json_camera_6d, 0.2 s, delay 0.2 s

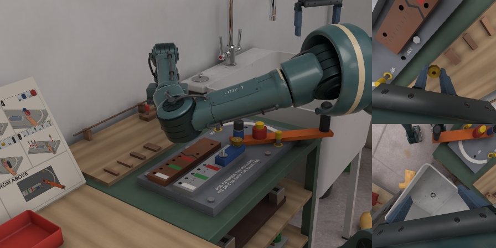R 389 -282 1306, 5 90 42, -97 15 -21, 110. L -46 3 1255, 5 90 44, -99 -1 13, 27. Base. Camera 581, -5 -90 -42
{"right": {"position": [0.389, -0.282, 1.306], "rotation": [0.258, 0.398, -0.880, -0.965, 0.150, -0.215], "gripper": 0.110}, "left": {"position": [-0.046, 0.003, 1.255], "rotation": [-0.126, 0.437, -0.890, -0.991, -0.014, 0.133], "gripper": 0.027}, "base": [0.000, 0.000, 0.000]}

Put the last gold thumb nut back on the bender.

{"right": {"position": [0.390, -0.282, 1.306], "rotation": [0.258, 0.399, -0.880, -0.965, 0.150, -0.215], "gripper": 0.110}, "left": {"position": [0.002, 0.007, 1.189], "rotation": [0.693, 0.276, -0.666, -0.719, 0.336, -0.609], "gripper": 0.000}, "base": [0.000, 0.000, 0.000]}
